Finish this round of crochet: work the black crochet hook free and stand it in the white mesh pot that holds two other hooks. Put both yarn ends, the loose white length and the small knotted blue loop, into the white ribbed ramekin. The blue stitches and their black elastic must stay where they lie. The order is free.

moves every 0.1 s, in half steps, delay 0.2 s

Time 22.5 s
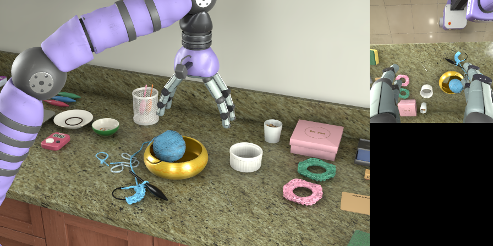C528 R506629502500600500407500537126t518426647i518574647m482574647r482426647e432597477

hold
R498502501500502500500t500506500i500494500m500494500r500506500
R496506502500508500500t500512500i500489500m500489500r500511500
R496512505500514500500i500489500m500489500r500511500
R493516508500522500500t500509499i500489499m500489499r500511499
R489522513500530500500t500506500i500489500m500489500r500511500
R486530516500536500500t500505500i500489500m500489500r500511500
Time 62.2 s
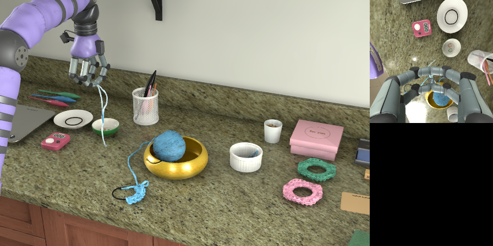C528 R435650586500600500551500586000t518494631i518505632m482507631r482492631e406599509

hold
hold
hold
hold
hold
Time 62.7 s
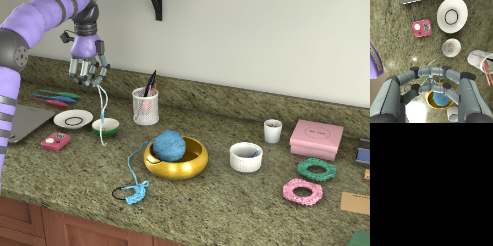C528 R435650586500600500551500586000t518494631i518505632m482507631r482492631e406599509

hold
hold
hold
hold
hold
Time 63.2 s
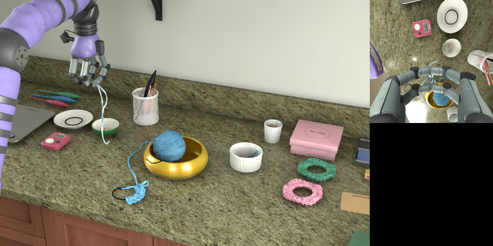C528 R435650586500600500551500586000t518494631i518505632m482507631r482492631e406599509

hold
hold
hold
hold
hold
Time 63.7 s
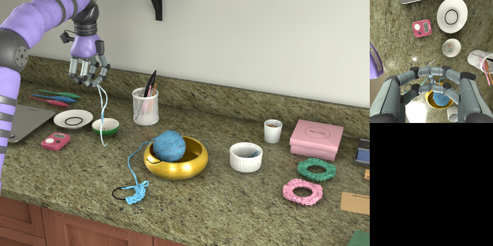C528 R435650586500600500551500586000t518494631i518505632m482507631r482492631e406599509

hold
R508498498503504501500
R516494496504508500500
R527492495504514500500
R537490492506520499500
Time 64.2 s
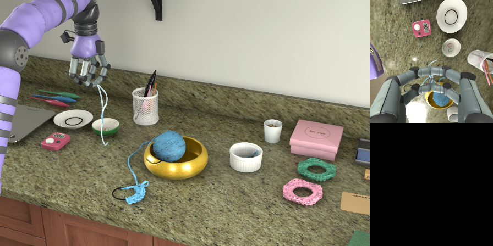C528 R436650586500600502553499585000t518494631i518505632m482507631r482492631e406599508

R549486490511526499500
R559482488515530499500
R570478487515536499500
R576472486517540498500
R581466483519542497500
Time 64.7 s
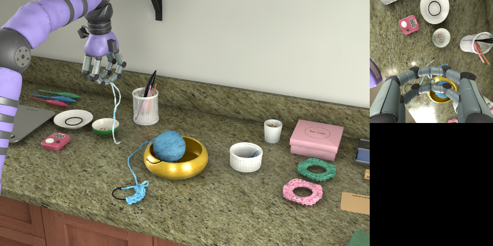C528 R449646584502599511571491570000t518494631i518505632m482507631r482492631e410598504

R583462482520542499500
R584458484520540499500
R582458485520540499500
R579460484520538499500
R581466483521538501500
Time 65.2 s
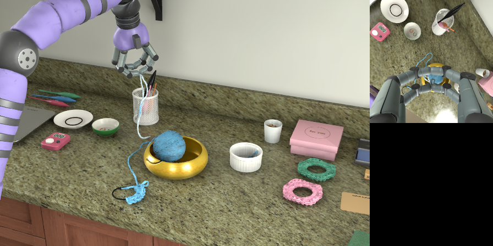C528 R473636580511596526592481534000t518494631i518505632m482507631r482492631e415598501

R582476485521538501500m500489493
R582484485522538500500
R584494484522538500500
R586502483522536500500
R587510485524536499500
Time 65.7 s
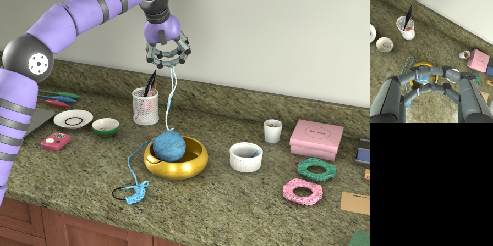C528 R496628576522589539597478494000t518494631i518505632m482507631r482492630e423600500

R584512484525536501500
R584514484525534501500
R586514483524532499500
R579510484522530500500
R574504487523528502500i500487492
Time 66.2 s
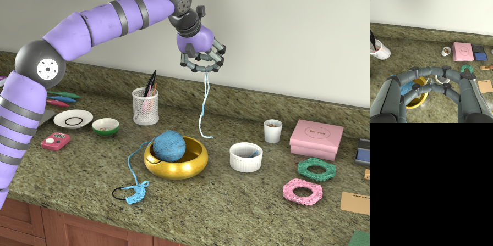C528 R520631572536579549589485457000t518494631i518505632m482507631r482493630e430602498

R566504489521524501500
R557500489518520500500
R545498491515516499500
R535500493512514501500
R525500496509510500500
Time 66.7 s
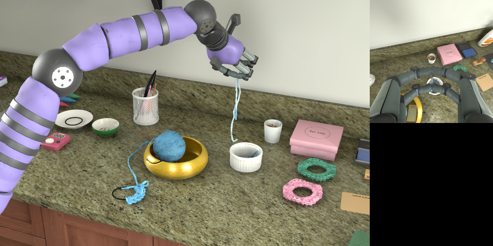C528 R539632568548570553577496436000t518494631i518505631m482507631r482493630e437607498

R517500498506506499500
R508500498
hold
hold
hold
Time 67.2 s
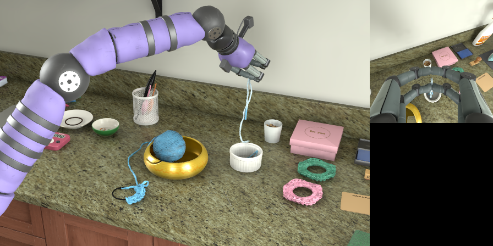C528 R545632567551567554572500431000t518494631i518505631m482507631r482493630e439608499

hold
hold
hold
hold
hold
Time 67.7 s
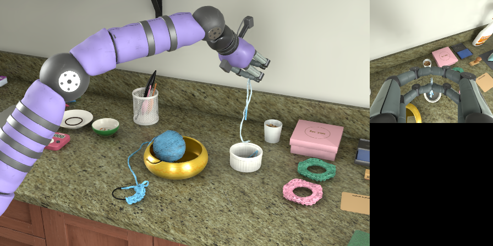C528 R544632567551567554572500431000t518494631i518505631m482507631r482493630e439608499

hold
hold
hold
hold
hold
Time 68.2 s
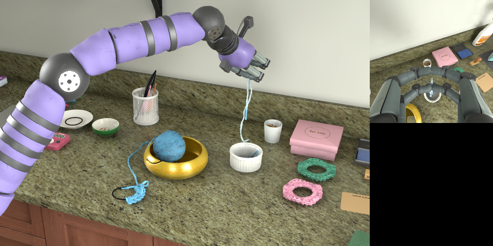C528 R544632567551567554572500431000t518494631i518505631m482507631r482493630e439608499

hold
hold
hold
R501502497
R502508495498500501500
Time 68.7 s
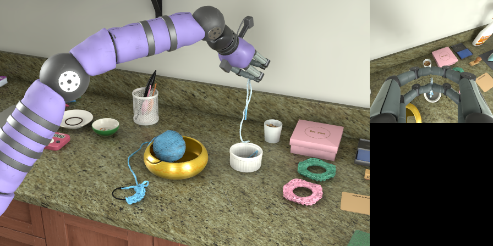C528 R544632567551567554572500431000t518494631i518505631m482507631r482493630e439608499

R502516495496500505500
R502524495496500505500
R504532494494500505500
R502536495494500505500
R501544497492500506500
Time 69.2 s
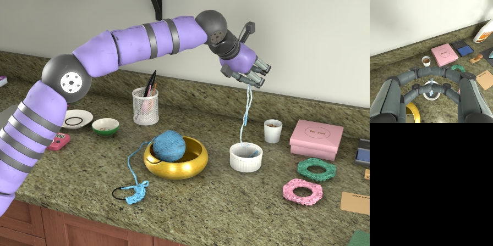C528 R545638566549571551572500431000t518494631i518505631m482507631r482493630e440609499

R500546500493500508500
R501548502493500508500
R502550504492500506500
R500552504492500506500
R498554505493500508500
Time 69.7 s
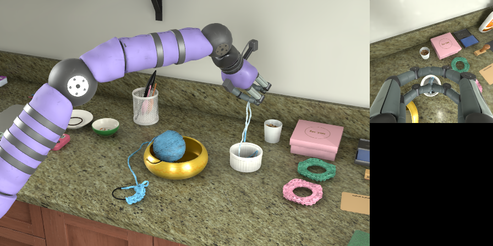C528 R545651566544577546572500431000t518494631i518505631m482507631r482493630e443613502

R498552505493500508500
R498554505491500509500
R500554504492500506500
R500554504492500506500
R499550503493500508500
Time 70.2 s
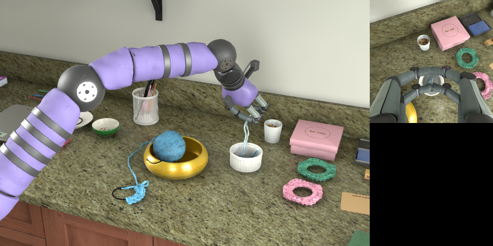C528 R545665567538583540572500431000t518494631i518505631m482507631r482493630e445617505

R501552502493500508500
R501550502494500505500
R501546502495500503500
R500540500496500502500
R500530500499500503500
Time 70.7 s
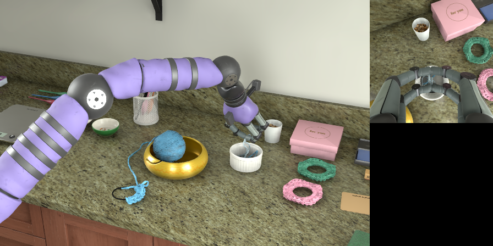C528 R545680568533588535572500431000t518494631i518505631m482507631r482493630e449623509

R500520500
R500514500
hold
hold
hold
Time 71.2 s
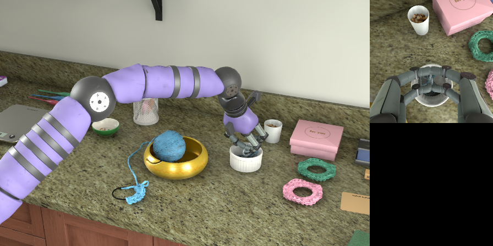C528 R545687568532588534572500431000t518494631i518505631m482507631r482493630e450625510

Ri500488492m500490493
R499500498t500502497i500495495m500496496r500504497
Rt500492499i500507498m500507498r500493499
Rt500485500i500516499m500514500r500486501
Rt500486501i500517500m500515500r500484501
Rt500491500m500511501r500489501
Rt500497500m500505500
Rr500499500
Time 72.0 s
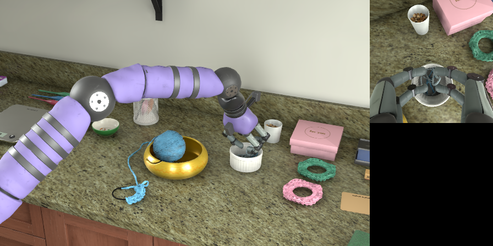C528 R545687568532588534572500431022t518480631i518518630m482520630r482480630e450625510

hold
hold
R500498500t500498499i500502500m500502500r500498500
R499492498t500492499i500508500m500507500r500493500
R498484496t500491500i500509500m500508500r500491500
R495470496t500493501
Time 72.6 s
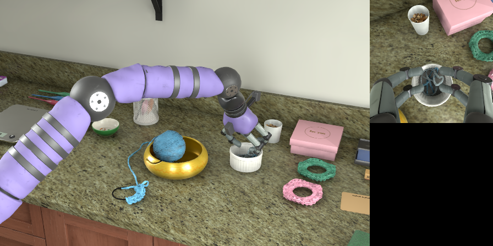C528 R545686568532588534572500431030t518477630i518523630m482523630r482477630e450625510

R493460495
R484448490t500499500
R477440485
R468436478
R462434474
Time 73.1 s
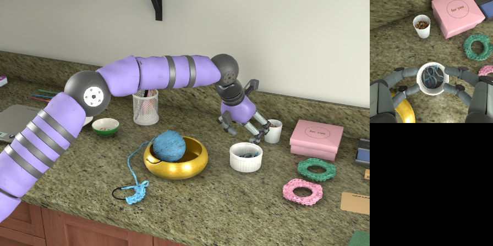C528 R542676566532588534572500431046t518469631i518531630m482530630r482469630e448621508

R456434471
R455436469
R460444471
R466454477
R475468486
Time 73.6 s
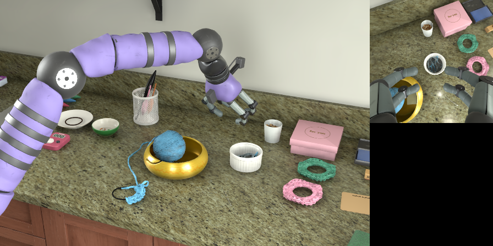C528 R530657557533588534572500431046t518469631i518531630m482531630r482469630e435606501

R486478489
R495490494
hold
hold
hold
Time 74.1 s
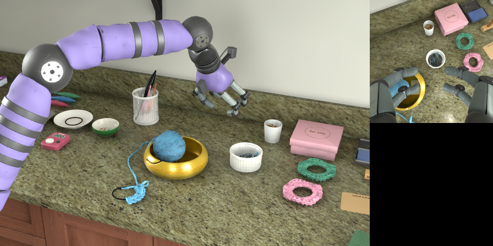C528 R526651555532588534572500431046t518469631i518531630m482531630r482469630e431603498

hold
hold
hold
hold
hold
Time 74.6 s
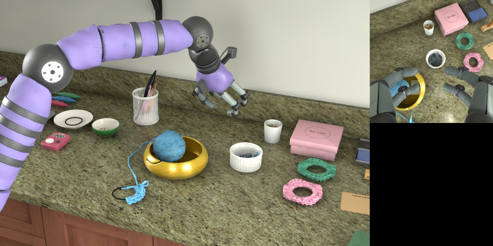C528 R526652555532588534572500431046t518469631i518531630m482531630r482469630e431603498

hold
hold
hold
hold
hold
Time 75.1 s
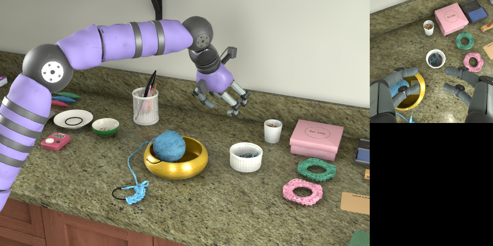C528 R526652555532588534572500431046t518469631i518531630m482531630r482469630e431603498

done
